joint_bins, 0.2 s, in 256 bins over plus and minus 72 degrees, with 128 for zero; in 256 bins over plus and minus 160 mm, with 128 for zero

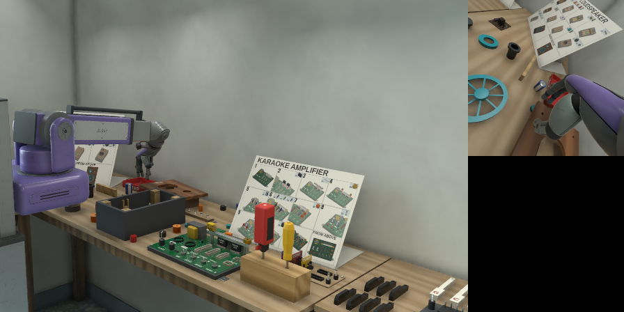R joints -14 82 92 35 -70 -77, 604 248 106, 1 -2 -100, 14 99 -1, 42, tips 15 19 122, 24 76 123, 6 76 123, -8 32 78, -19 32 71. Torso joints 690. Base. Camera -685 -1486 646, 71 67 -21, 69 -72 3

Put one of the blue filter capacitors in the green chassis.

120 129 171 128 112 107 117 128 128 128 128 128 128 128 128 128 128 128 128 128 128 128 128 128 128 128
